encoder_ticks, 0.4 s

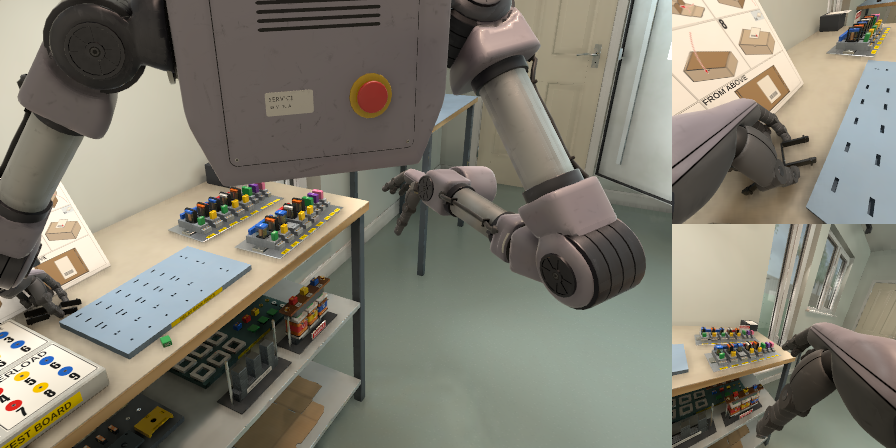R joints -46 11 139 17 -26 17, 316 -239 211, 45 38 -81, 89 -17 42, 96, tips 15 -12 123, 26 105 124, 5 106 125, -16 106 122, -40 102 103. L joints 8 37 60 74 -47 -20, 460 500 14, 1 -41 -91, -99 -13 5, 22, tips 15 -21 124, 23 -72 126, 5 -43 75, -11 -40 66, -27 -38 60. Torso joints 641. Base. Camera -604 120 655, 87 -22 -44, -26 -97 -3
1527,2178,3626,2244,1753,2241,96,15,-12,123,26,105,124,5,106,125,-16,106,122,-40,102,103,2138,2464,2732,2886,1516,1816,22,15,-21,124,23,-72,126,5,-43,75,-11,-40,66,-27,-38,60,641,0,0,2048

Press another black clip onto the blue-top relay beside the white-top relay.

1527,2178,3626,2244,1753,2242,96,15,-12,123,26,105,124,5,106,125,-16,106,122,-40,102,103,2138,2464,2732,2886,1517,1816,5,16,-33,123,22,-58,123,5,-43,72,-11,-40,63,-27,-38,57,641,0,0,2048
